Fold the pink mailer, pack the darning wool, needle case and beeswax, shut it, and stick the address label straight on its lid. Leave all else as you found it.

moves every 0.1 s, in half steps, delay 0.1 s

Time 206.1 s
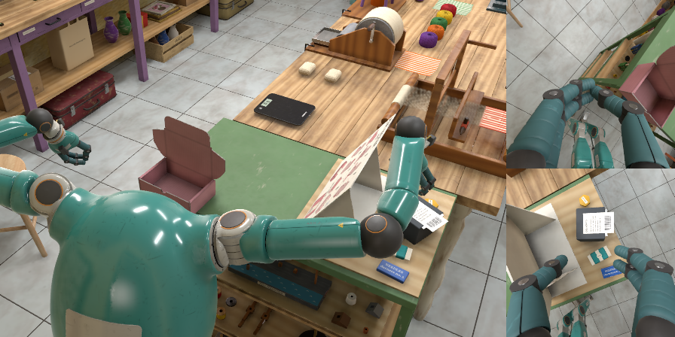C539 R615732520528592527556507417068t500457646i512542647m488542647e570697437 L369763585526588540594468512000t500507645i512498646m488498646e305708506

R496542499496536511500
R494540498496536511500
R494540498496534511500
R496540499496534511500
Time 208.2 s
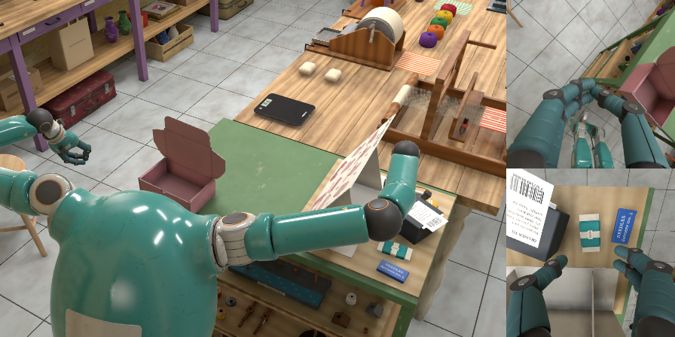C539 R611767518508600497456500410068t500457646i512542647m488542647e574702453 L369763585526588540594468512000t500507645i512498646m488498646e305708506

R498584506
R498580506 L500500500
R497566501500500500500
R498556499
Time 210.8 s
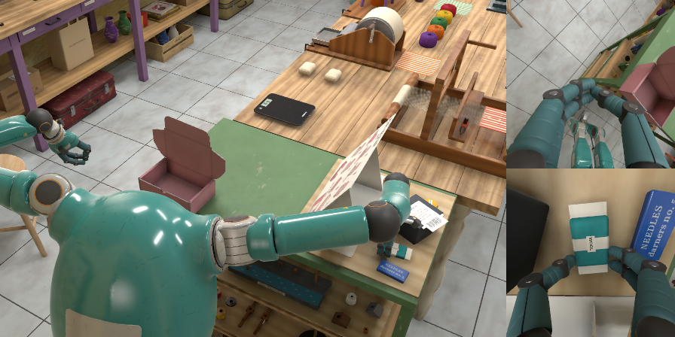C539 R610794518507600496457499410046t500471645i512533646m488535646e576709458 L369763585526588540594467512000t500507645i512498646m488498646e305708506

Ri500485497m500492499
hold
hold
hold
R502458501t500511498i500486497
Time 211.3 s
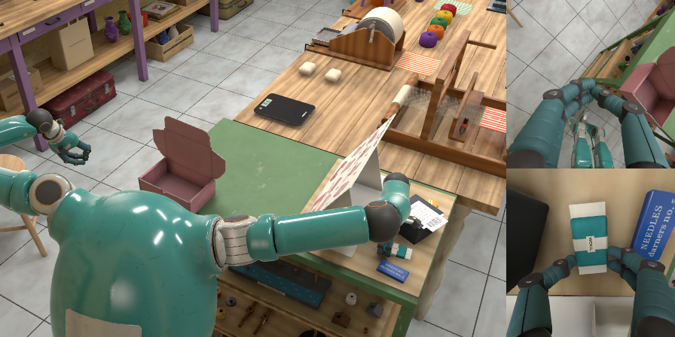C539 R610795518507600496456499410043t500472644i512531646m488533645e576709458 L369763585526588540594467512000t500507645i512498646m488498646e305708506

R502412501
R499388502
R496392501501498498500
R490392503503494497500
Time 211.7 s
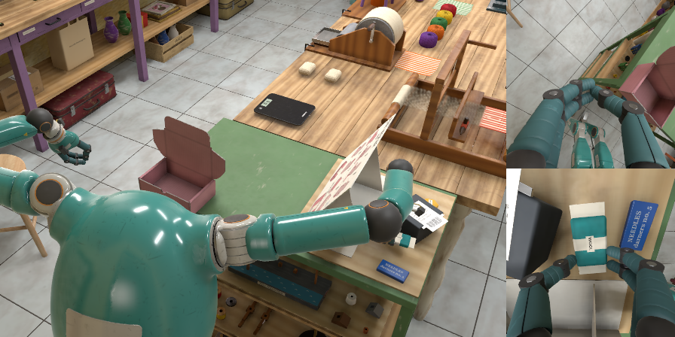C539 R610774519509600497457501410042t500472645i512530646m488532645e575703453 L369763585526588540594467512000t500507645i512498646m488498646e305708506

R483394507506492496500
R471398509511488491500
R462400512515484488500
R455402514515480486500
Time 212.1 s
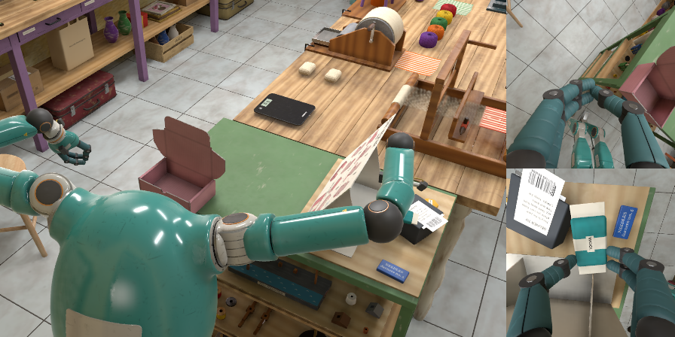C539 R605751521515599506465510407042t500472645i512530646m488531645e572698447 L369763585526588540594468512000t500507645i512498646m488498646e305708506

R450406517518478485500
R447412520518478485500
R440416521515476486500
R430426526513476487500
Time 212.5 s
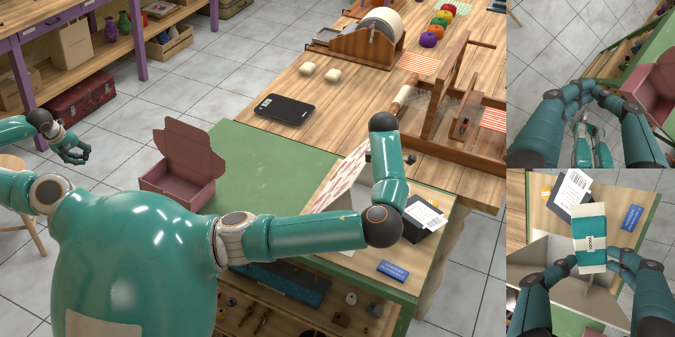C539 R595734525523595519481524405042t500472645i512530646m488531645e571696442 L369763585526588540594468512000t500507645i512498646m488498646e305708506

R422438530510478489500
R412454535508478490500
R407468538505480491500
R404482539501482492500
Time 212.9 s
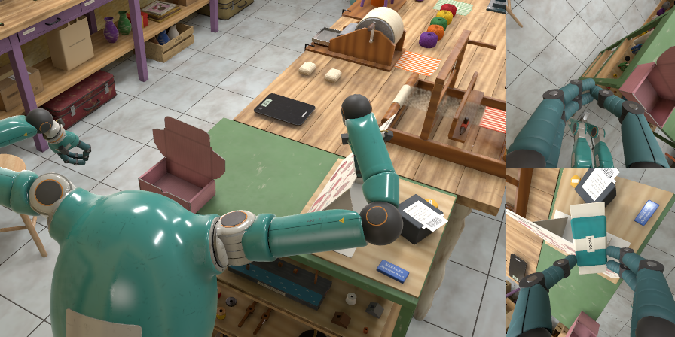C539 R575721533528591531501532405042t500472645i512530646m488531645e572696447 L369763585525588540594468512000t500507645i512498646m488498646e305708506

R402494540498482495500e504496567
R399500541497482497500
R400500539498482495500
R399508535495480496500
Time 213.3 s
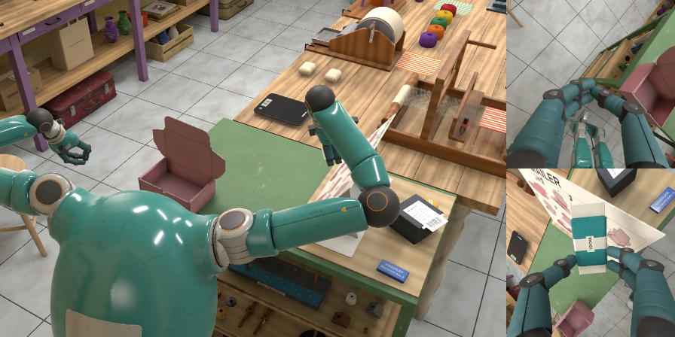C539 R553720542527590533515530406042t500472645i512530646m488531645e572695463 L369763585525588540594468512000t500507645i512498646m488498646e305708506

R397512530493478495500
R397516524491476495500e480490582
R397520517491474497500
R397526511488472498500
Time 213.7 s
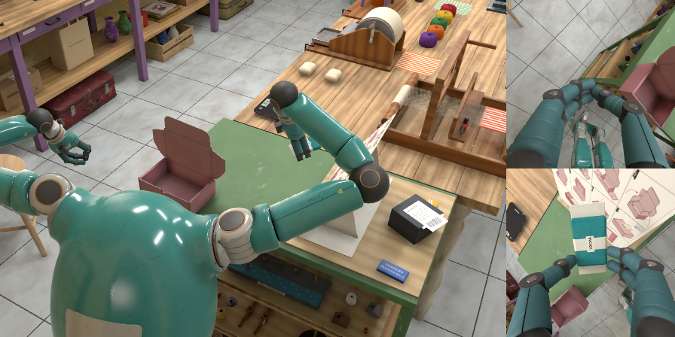C539 R534722548525591532530524408042t500472645i512530646m488531645e569693481 L369763585525588540594468512000t500507645i512498646m488498646e305708506

R398532507488470498500
R399534505487468500500
R398536501485466499500e460498573
R399536499485466499500e456482561
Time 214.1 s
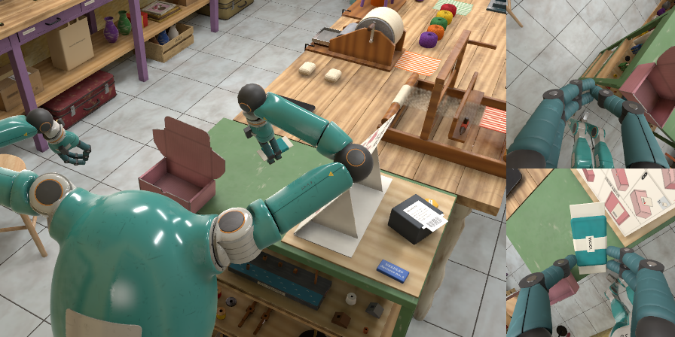C539 R511729549519594529551515415042t500472645i512530646m488531645e561693498 L369763585525588540594468512000t500507645i512498646m488498646e305708506

R401536500485468499500e449482561
R401536500485468499500
R400538501485468499500
R403540511487470500500
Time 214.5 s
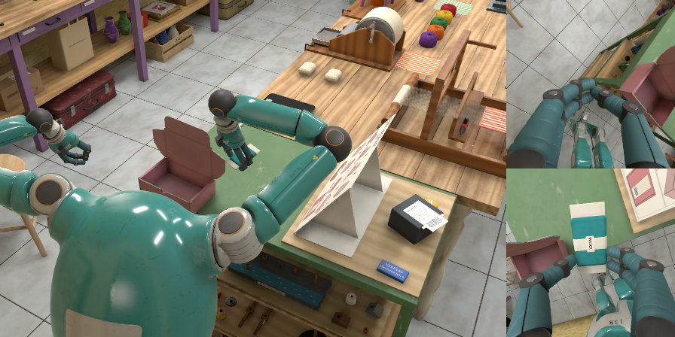C539 R489737549515596522570506429042t500472645i512530646m488531645e549692513 L369763585525588540594468512000t500507645i512498646m488498646e305708506

R404544520487474502500
R409546532489480502500
R415548543490486503500
R422550554490492505500
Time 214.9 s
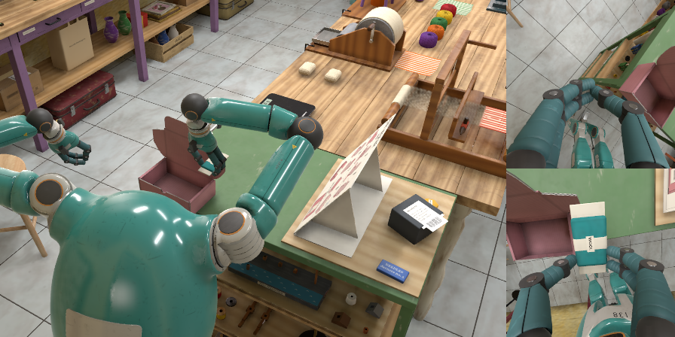C539 R469747555511598515582500442042t500472645i512530646m488531645e533697527 L369763585525588540594468512000t500507645i512498646m488498646e305708506

R428552562491498507500
R434554564493500508500
R440560564494500506500
R458576555
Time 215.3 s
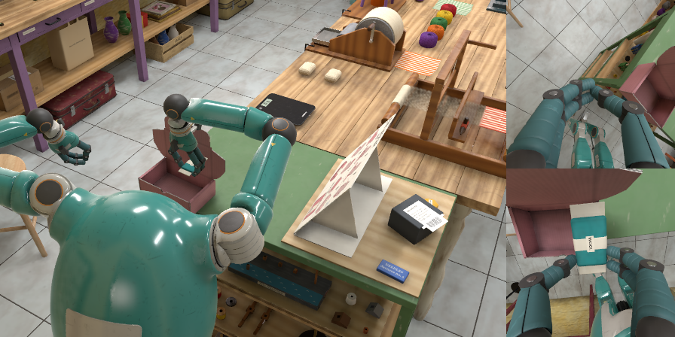C539 R454759568506599508583499444042t500472645i512530646m488531645e518706536 L369763585525588540594468512000t500507645i512498646m488498646e305708506

R479584543499500502500
R494556523
R499520508
hold
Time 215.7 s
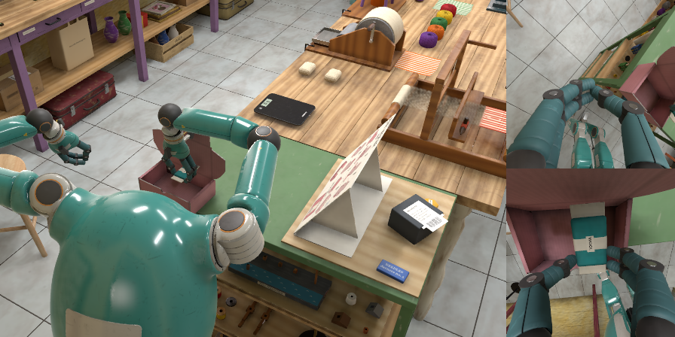C539 R450772575505600507583499444042t500472645i512530646m488531645e513713538 L369763585525588540594468512000t500507645i512498646m488498646e305708506

hold
hold
hold
R502498501
R502498501
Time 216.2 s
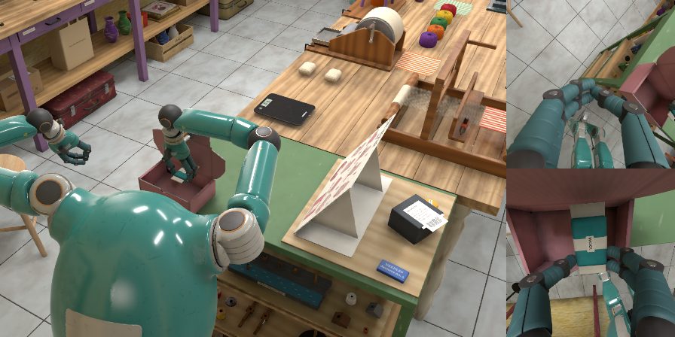C539 R450772575505600507583500444042t500472645i512530646m488531645e514713538 L369763585526588540594468512000t500507645i512498646m488498646e305708506

hold
hold
R501542503
R501580504500502500500
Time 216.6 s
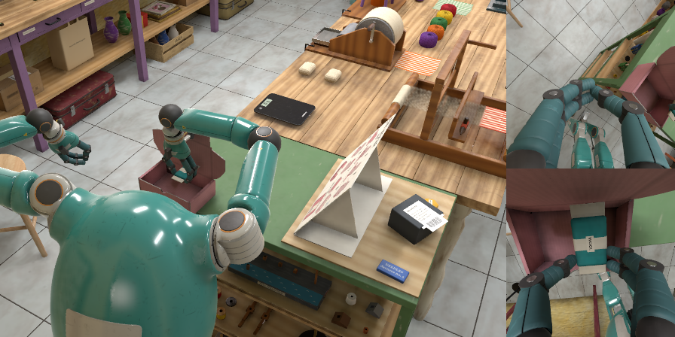C539 R450775575505600507583500444042t500472645i512530646m488531645e514715538 L369763585526588540594467512000t500507645i512498646m488498646e305708506

R501586503e497542503
R499570502e497530501
R498560499
R500554500
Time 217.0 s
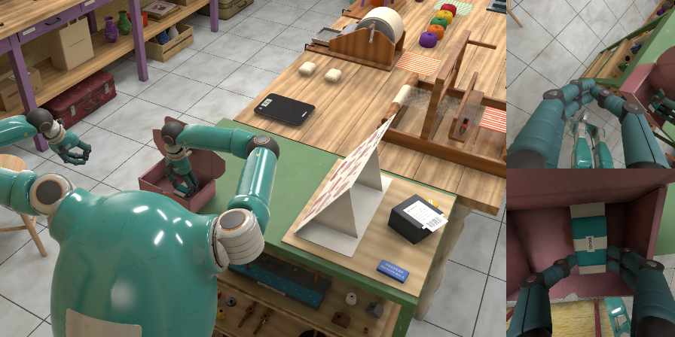C539 R450792576505600507582499443042t500472645i512530646m488531645e513723538 L369763585526588540594468512000t500507645i512498646m488498646e305708506

R500532500
R500512500
hold
hold
Rt500506499i500493499m500498500
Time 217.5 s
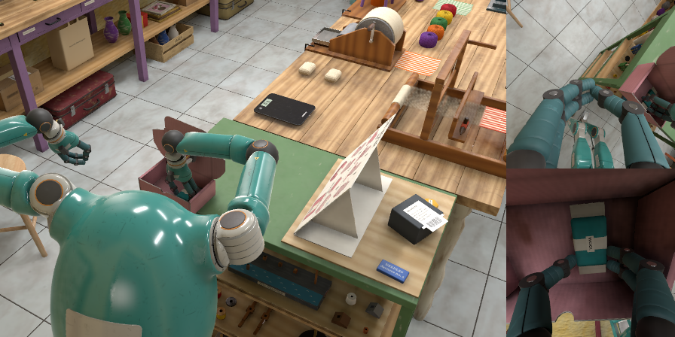C539 R450796576505600507582500443042t500472645i512530646m488532646e513725538 L369763585526588540594468512000t500507645i512498646m488498646e305708506

Rt500501500i500499500m500499500
Rt500499500i500502500m500502500
Rt500497500i500503500m500503500
Rt500497500i500503500m500504500
Rt500492500i500505500m500506500
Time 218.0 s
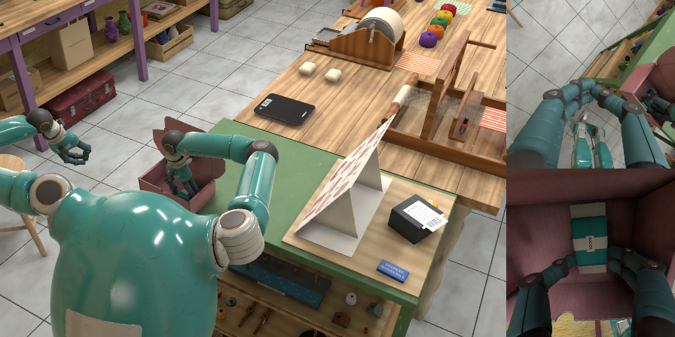C539 R450796576505600507582500443048t500469645i512533647m488534646e513725538 L369763585526588540594468512000t500507645i512498646m488498646e305708506

Rt500492500i500505500
Rt500495500i500503500m500502501
hold
hold
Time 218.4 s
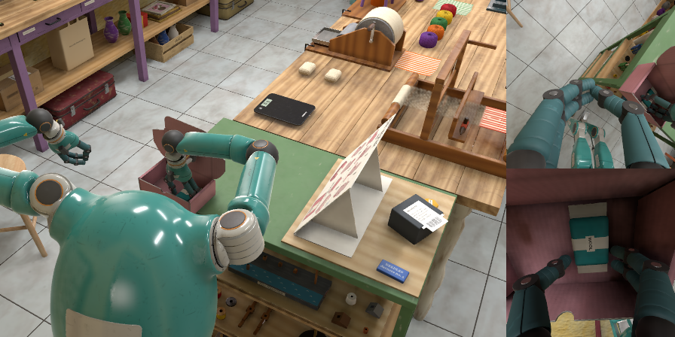C539 R450796576505600507582500443059t500462645i512537647m488538647e513725538 L369763585526588540594468512000t500507645i512498646m488498646e305708506

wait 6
R498456495503500499500t500499500
R496412492
R495392490505500498500
R498398487503500497500
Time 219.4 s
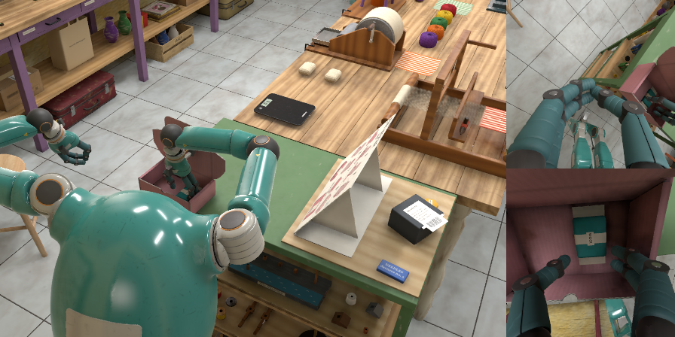C539 R449783575506599509582500443059t500461645i512537647m488538647e513716538 L369763585526588540594467512000t500507645i512498646m488498646e305708506

R510402478503500497500
R524408468504500495500
R543420456506500496500
R557434446
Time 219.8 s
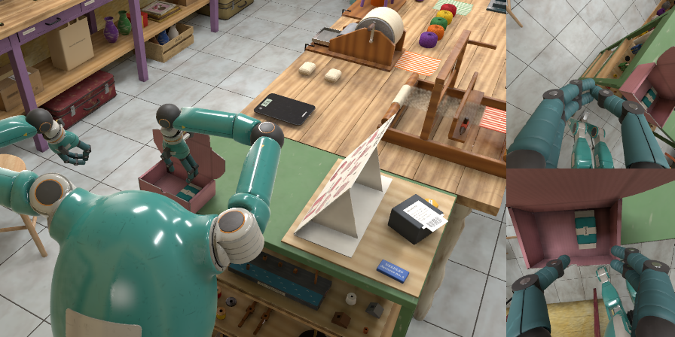C539 R452763569509599513582500443060t500461645i512537647m488538647e519704535 L369763585526588540594467512000t500507645i512498646m488498646e305708506

R565442440503500497500
R567442441503502497500
R570444446505506498500
R574448451505510498500
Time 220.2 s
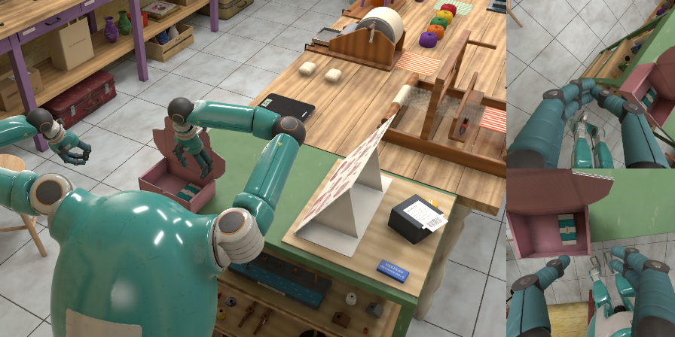C539 R466749557510598516582501443060t500461645i512537647m488538647e534697526 L369763585526588540594467512000t500507645i512498646m488498646e305708506

R583450457508514496500
R588452465509518499500
R592458473511524499500e570476427
R594460478513528500500
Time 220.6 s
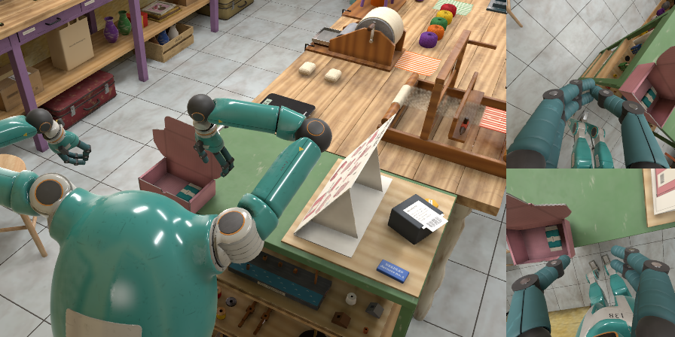C539 R484739548513597522575505434060t500461645i512537647m488538647e549691512 L369763585526588540594467512000t500507645i512498646m488498646e305708506

R595460482513528500500
R595464482513530500500
R595464482513530500500
R595462482513530500500
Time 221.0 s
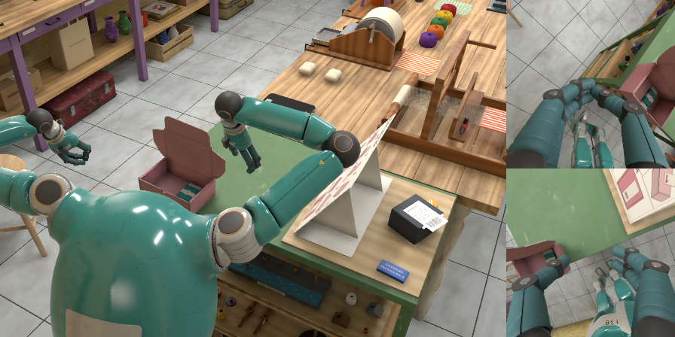C539 R505730544518594528559513420060t500461645i512537647m488538647e562690494 L369763585526588540594467512000t500507645i512498646m488498646e305708506

R596466480513530500500
R596470478512530502500
R598474475511530504500
R597476470511530504500
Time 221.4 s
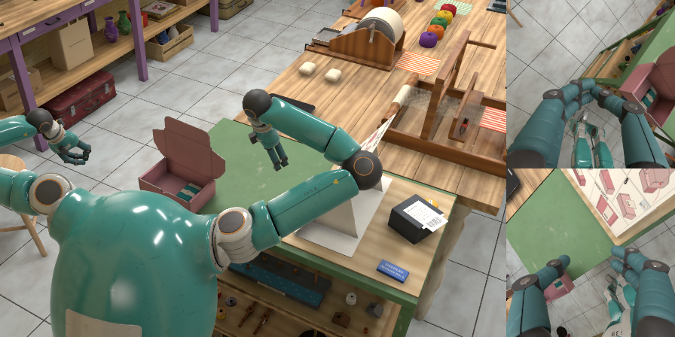C539 R526723539524592532539521411060t500461645i512537647m488538647e570691474 L369763585526588540594467512000t500507645i512498646m488498646e305708506

R597484464509530505500
R596488461508530507500
R597494459507530509500
R595498459506530508500
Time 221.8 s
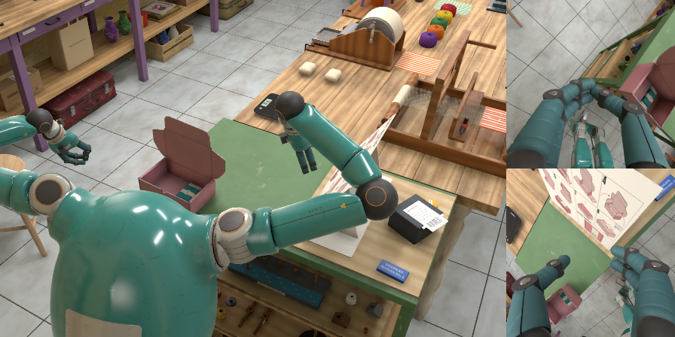C539 R547720531526591533517529406060t500461645i512537647m488538647e572694452 L369763585526588540594467512000t500507645i512498646m488498646e305708506

R596500455506530508500
R594504454505530510500e487514421
R592514455503530510500
R589526457501530511500
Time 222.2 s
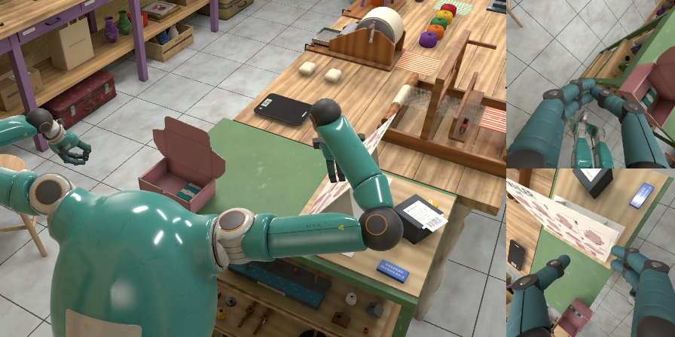C539 R567721520527591531494533406060t500461645i512537647m488538647e569697434 L369763585526588540594467512000t500507645i512498646m488498646e305708506

R585540457496530511500
R580552460492528512500
R570564463490526511500
R563574465487524513500
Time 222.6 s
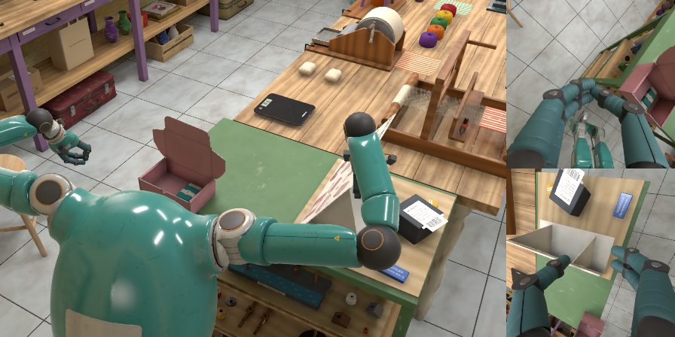C539 R585730511524595522471528409060t500461645i512537647m488538647e566697426 L369763585526588540594467512000t500507645i512498646m488498646e305708506

R556580466485522512500e501504498
R553584468485522514500e506506506
R550586471485522514500
R550586471485522514500
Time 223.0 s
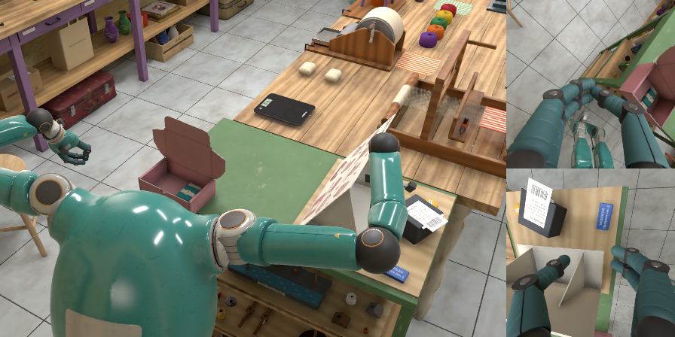C539 R597748503516598508453515413060t500461645i512537647m488538647e566697428 L369763585526588540594467512000t500507645i512498646m488498646e305708506

R550588471483522511500
R548580472486520510500
R530550481491512507500
hold
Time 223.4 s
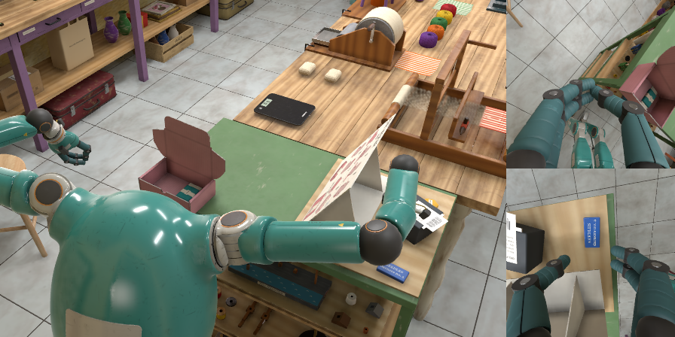C539 R607766496507600495440500420060t500461645i512537647m488538647e569698433 L369763585526588540594468512000t500507645i512498646m488498646e305708506

hold
hold
hold
hold
